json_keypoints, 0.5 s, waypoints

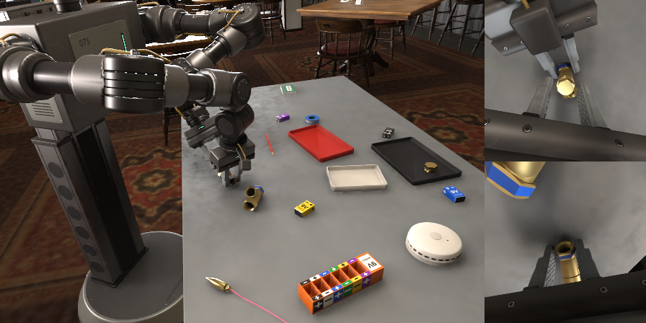R 483 -28 17, -22 15 -96, -56 -83 -1, 28. L 440 1 53, 60 -38 -71, -77 -51 -38, 36. Base. Camera 860 -738 547, -37 78 -51, 92 38 -9
{"right": {"points": [509.1, -45.9, 132.5, 496.4, -7.6, 17.0, 469.6, -47.6, 16.7]}, "left": {"points": [368.7, 46.3, 137.9, 418.9, -13.8, 42.7, 461.9, 14.9, 63.6]}, "base": [0.0, 0.0, 0.000]}

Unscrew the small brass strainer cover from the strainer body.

{"right": {"points": [509.2, -45.8, 132.4, 488.4, -19.1, 16.8, 477.3, -35.7, 16.7]}, "left": {"points": [368.9, 46.3, 137.8, 425.0, 12.2, 33.6, 456.4, -11.5, 73.1]}, "base": [0.1, 0.0, 0.000]}
